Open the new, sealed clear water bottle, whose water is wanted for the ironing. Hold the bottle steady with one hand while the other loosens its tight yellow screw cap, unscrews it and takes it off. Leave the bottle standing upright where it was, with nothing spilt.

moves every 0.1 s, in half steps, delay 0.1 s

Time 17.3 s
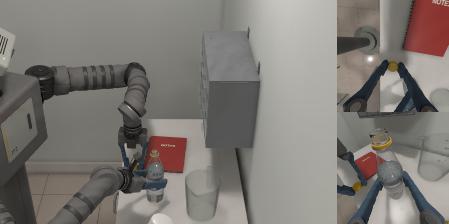C534 R495802594562551560570500428055e400784493 L473814618499600501599501487029e470761700

L500550500
L500530500499500499500
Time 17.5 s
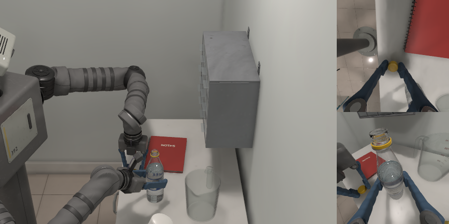C534 R495802594562551560570500428055e400784493 L473820618499600501599501486029e469764700

hold
hold
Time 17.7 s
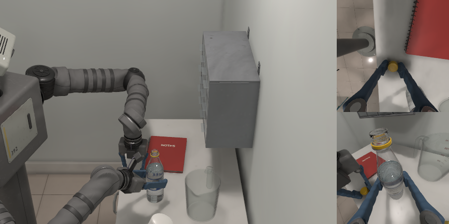C534 R495802594562551560570500428055e400784493 L473821618500600500599500486029e469765701

hold
L500500500500500500500
